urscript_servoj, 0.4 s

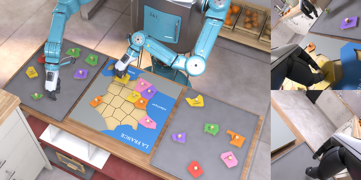R joints 83 42 -82 65 72 -45 14, 675 -295 76, 0 1 -100, 97 23 1, 14, tips 15 26 125, 15 68 126, 6 43 74. L joints 64 7 -80 108 22 -93 69, 424 -76 70, 0 1 -100, -94 34 1, 1, tips 15 -36 124, 16 -60 125, 6 -45 62. Torso joints 264. Base. Camera 1258 395 1281, -52 -25 -81, -45 90 1
servoj([1.4403, 0.7282, -1.4335, 1.1431, 1.2521, -0.7867, 0.2506]) # right
rq_move(217) # right
set_thumb([0.015, 0.026, 0.125]) # right
set_index([0.015, 0.068, 0.126]) # right
set_middle([0.006, 0.043, 0.074]) # right
servoj([1.1220, 0.1141, -1.4033, 1.8888, 0.3881, -1.6210, 1.2103]) # left
rq_move(251) # left
set_thumb([0.015, -0.036, 0.124]) # left
set_index([0.016, -0.060, 0.125]) # left
set_middle([0.006, -0.045, 0.062]) # left
set_torso([0.264])
set_base([0.000, 0.000, 0.0000])

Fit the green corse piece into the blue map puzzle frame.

servoj([1.4336, 0.7042, -1.3569, 0.7953, 1.4153, -0.7786, -0.0375]) # right
rq_move(216) # right
set_thumb([0.015, 0.025, 0.125]) # right
set_index([0.014, 0.068, 0.126]) # right
servoj([1.0902, 0.0604, -1.4373, 1.8096, 0.3175, -1.6099, 1.2605]) # left
rq_move(254) # left
set_thumb([0.016, -0.042, 0.122]) # left
set_index([0.017, -0.053, 0.123]) # left
